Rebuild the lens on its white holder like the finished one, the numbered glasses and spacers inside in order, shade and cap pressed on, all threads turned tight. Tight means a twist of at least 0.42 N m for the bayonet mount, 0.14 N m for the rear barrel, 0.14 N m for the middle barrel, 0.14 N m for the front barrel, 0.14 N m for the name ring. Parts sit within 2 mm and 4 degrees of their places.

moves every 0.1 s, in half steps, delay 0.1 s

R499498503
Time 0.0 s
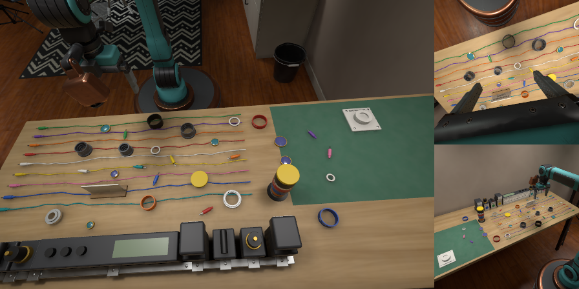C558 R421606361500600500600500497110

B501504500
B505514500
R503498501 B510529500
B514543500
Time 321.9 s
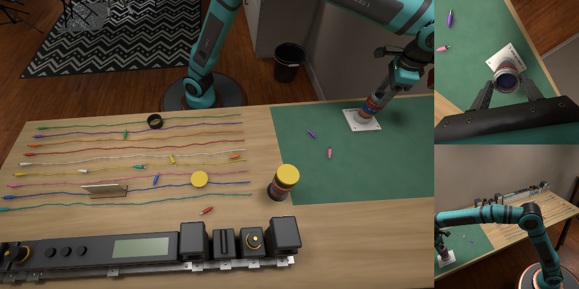C558 R633638374500600500544500590059

R499498503500660500500
R499498503500660500500
R499498503500660500500
R498498501500660500500
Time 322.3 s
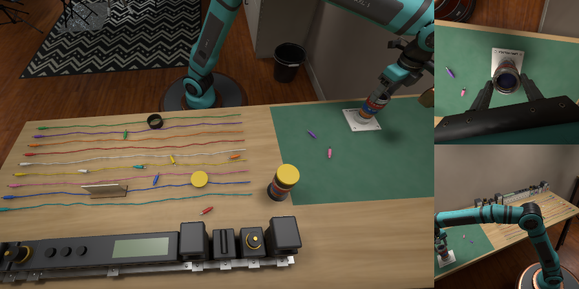C558 R633638374500600500596500527059

R498498501500660500500
R498498501500658500500
R498498501500658500500
R498498501500658500500
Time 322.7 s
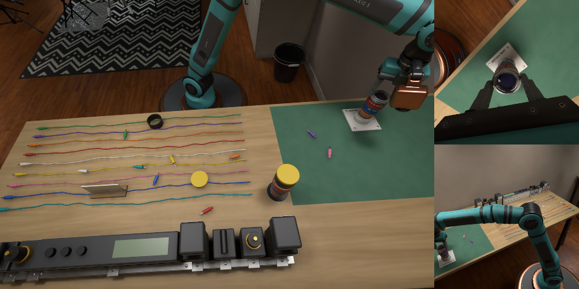C558 R633638374500600500585500447059

R498498501500660500500
R498498501501660502500
R498498501501652502500
R498498501501614502500
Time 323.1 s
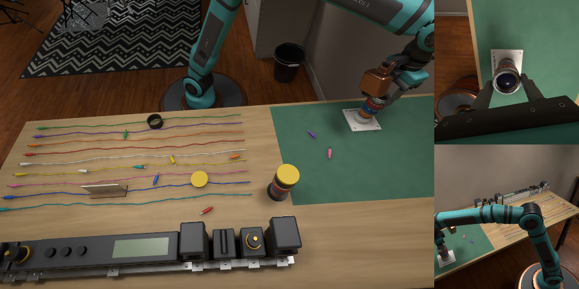C558 R633638374500600500517500401059

hold
R498498501500530500500
hold
hold
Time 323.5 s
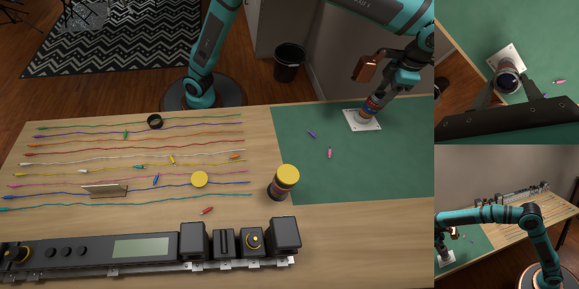C558 R633638374500600500469500405059

hold
hold
R498498501500454500510
R498498501500406500508
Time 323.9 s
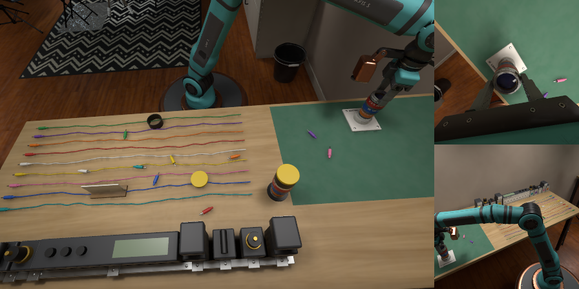C558 R633638374500600500468500405061

R499498503500366500500
R497496504499350498500
R497496504499344498500
R496496502499342498500
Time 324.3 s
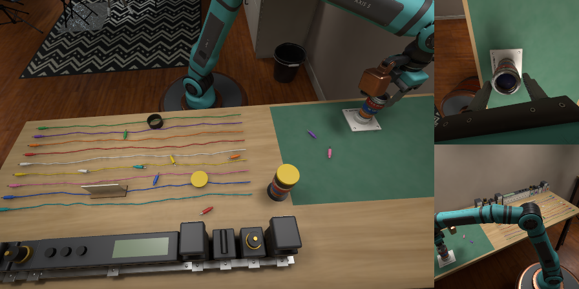C558 R633638374500600501532501405067

R498496501499340498500
R498496501499340498500
R499496503499340498500
R497496504499342498500
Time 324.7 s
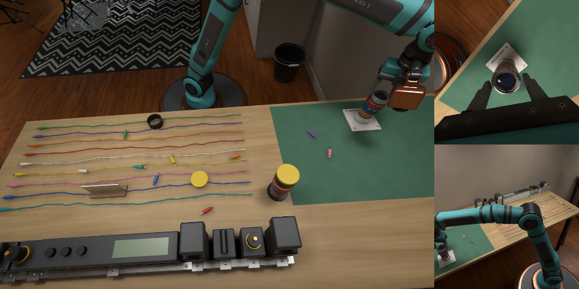C558 R633638374500600500592500460067

R497496504499342498500
R496498502500342500500
R498498501500340500500
R498498501500340500500
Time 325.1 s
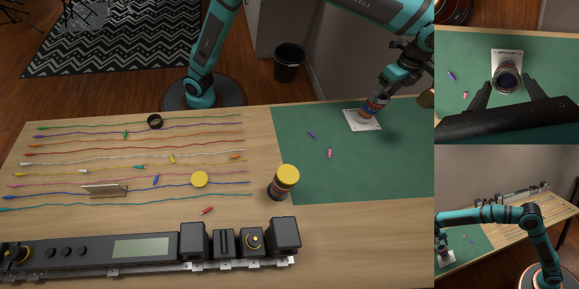C558 R633638374500600500591500541067

R498496501499340498500
R498496501499340498500
R498496501501340497500
R499496503500342500500
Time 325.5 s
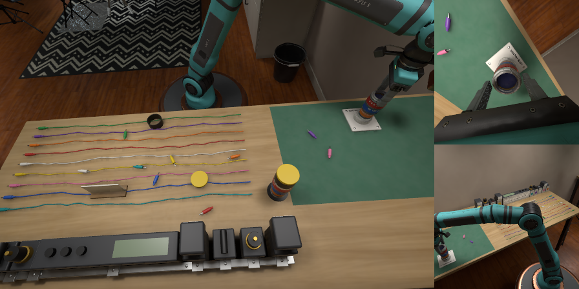C558 R633638374500600500530500595067

R499498503500342500500
R499496503500342500500
R498496501500340500500
R498496501500340500500
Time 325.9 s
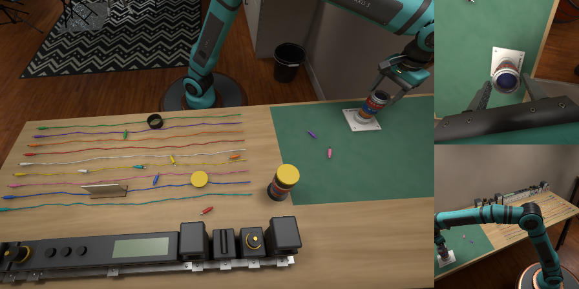C558 R633638374500600500449500586067

R498498501500340500500
R496498502500340500500
R498498501500342500500
R498496501500342500500
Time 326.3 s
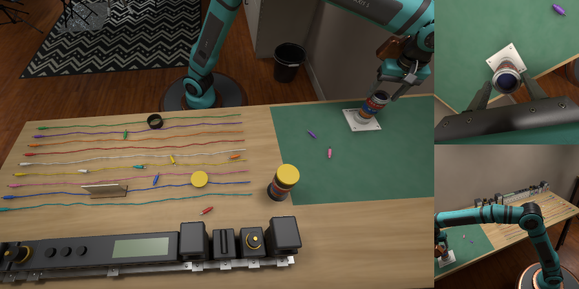C558 R633638374500600500402500520067

R499496503501342502500
R499496503501348502500
R499498503500386500500
R499498503500432500500
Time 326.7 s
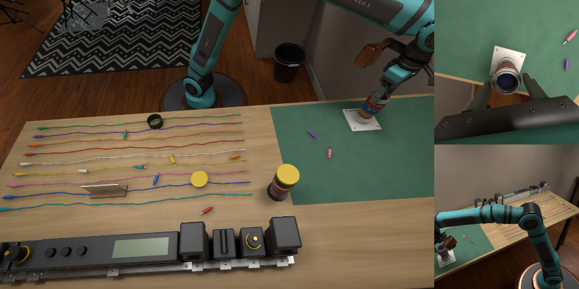C558 R633638374500600500418500442067

hold
R496496502
hold
hold
